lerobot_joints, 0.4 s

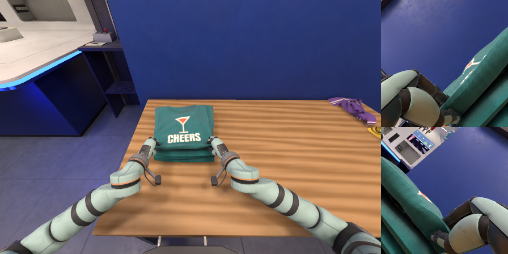R joints 29 39 -42 125 1 -61 74, 503 -81 900, 61 22 -76, 72 26 65, 0, tips 19 35 103, 18 49 106, 6 46 104. L joints 21 39 -35 128 -1 -67 76, 502 138 901, 64 -11 -76, -75 13 -65, 2, tips 14 -26 106, 18 -41 105, 3 -40 106. Torso joints 224. Base. Head 0 36. Camera 158 0 1351, 71 0 -70, 0 -100 0
{"right_j1.pos": 28.6, "right_j2.pos": 39.1, "right_j3.pos": -42.5, "right_j4.pos": 125.0, "right_j5.pos": 1.0, "right_j6.pos": -61.0, "right_j7.pos": 74.4, "right_grip.pos": 0, "right_thumb_x.pos": 18.6, "right_thumb_y.pos": 35.1, "right_thumb_z.pos": 102.7, "right_index_x.pos": 17.8, "right_index_y.pos": 48.5, "right_index_z.pos": 105.8, "right_middle_x.pos": 6.2, "right_middle_y.pos": 46.1, "right_middle_z.pos": 104.3, "left_j1.pos": 21.4, "left_j2.pos": 39.1, "left_j3.pos": -35.5, "left_j4.pos": 128.2, "left_j5.pos": -0.9, "left_j6.pos": -66.8, "left_j7.pos": 76.0, "left_grip.pos": 3, "left_thumb_x.pos": 13.9, "left_thumb_y.pos": -26.0, "left_thumb_z.pos": 105.8, "left_index_x.pos": 18.0, "left_index_y.pos": -41.4, "left_index_z.pos": 105.3, "left_middle_x.pos": 3.2, "left_middle_y.pos": -40.0, "left_middle_z.pos": 106.1, "t1.pos": 224.2, "forward.pos": 0.0, "left.pos": 0.0, "turn_left.pos": 0.0, "pan.pos": 0.0, "tilt.pos": 36.0}

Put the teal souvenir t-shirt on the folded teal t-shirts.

{"right_j1.pos": 29.5, "right_j2.pos": 38.9, "right_j3.pos": -42.2, "right_j4.pos": 124.8, "right_j5.pos": 2.2, "right_j6.pos": -61.5, "right_j7.pos": 74.1, "right_grip.pos": 14, "right_thumb_x.pos": 11.5, "right_thumb_y.pos": 24.6, "right_thumb_z.pos": 104.7, "right_index_x.pos": 17.8, "right_index_y.pos": 53.0, "right_index_z.pos": 105.3, "right_middle_x.pos": 3.0, "right_middle_y.pos": 54.0, "right_middle_z.pos": 105.0, "left_j1.pos": 22.6, "left_j2.pos": 39.3, "left_j3.pos": -35.3, "left_j4.pos": 127.9, "left_j5.pos": 0.7, "left_j6.pos": -67.6, "left_j7.pos": 76.0, "left_grip.pos": 1, "left_thumb_x.pos": 12.9, "left_thumb_y.pos": -32.2, "left_thumb_z.pos": 103.8, "left_index_x.pos": 17.4, "left_index_y.pos": -48.5, "left_index_z.pos": 104.7, "left_middle_x.pos": 3.7, "left_middle_y.pos": -48.7, "left_middle_z.pos": 104.9, "t1.pos": 223.6, "forward.pos": 0.0, "left.pos": 0.0, "turn_left.pos": 0.0, "pan.pos": 0.0, "tilt.pos": 36.1}
